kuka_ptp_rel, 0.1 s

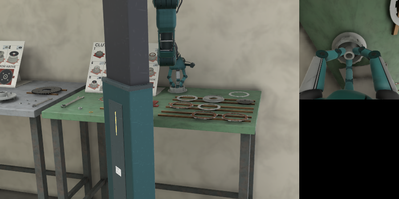R joints -56 29 73 -33 -80 -123, 411 379 886, 0 0 -100, -100 3 0, 22, tips 0 -19 151, 16 9 152, -17 10 151. Torso joints 743. Base. Camera -885 -1396 1404, 51 82 -26, 84 -54 -3

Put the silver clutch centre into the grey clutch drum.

PTP_REL {A1 -0.02, A2 0.03, A3 1.61, A4 0.14, A5 -1.38, A6 -0.89}
GRIP(7.1)
SET_thumb({thumb_x 0.0, thumb_y -1.4, thumb_z 0.7})
SET_index({index_x 2.4, index_y 1.1, index_z 1.5})
SET_middle({middle_x -1.4, middle_y 0.6, middle_z 0.7})
